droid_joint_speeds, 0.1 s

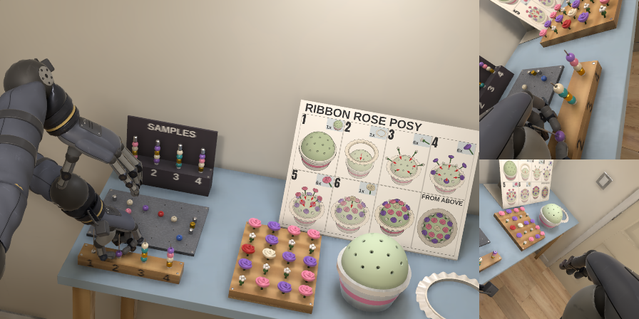R joints 93 42 -71 120 66 -98 72, 502 -127 362, 0 0 -100, 100 0 0, 96, tips 15 -12 123, 21 106 124, 4 106 125, -13 107 122, -28 104 102. L joints 36 13 -56 90 0 -92 77, 555 70 23, 0 0 -100, -90 -43 0, 7, tips 18 -30 107, 19 -61 108, 6 -43 68, -10 -41 61, -21 -40 55. Torso joints 720. Camera 459 -1225 1162, 21 81 -56, 98 -17 11

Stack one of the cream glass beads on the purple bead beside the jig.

[0.00, 0.00, 0.00, 0.00, 0.00, 0.00, 0.00, 0.00, 0.000, 0.000, 0.000, 0.000, 0.000, 0.000, 0.000, 0.000, 0.000, 0.000, 0.000, 0.000, 0.000, 0.000, 0.000, 0.07, 0.04, 0.05, 0.19, 0.09, -0.15, -0.14, 0.90, 0.000, 0.000, 0.000, 0.000, 0.000, 0.000, 0.000, 0.000, 0.013, 0.000, 0.000, 0.000, 0.000, 0.000, 0.000, 0.000]
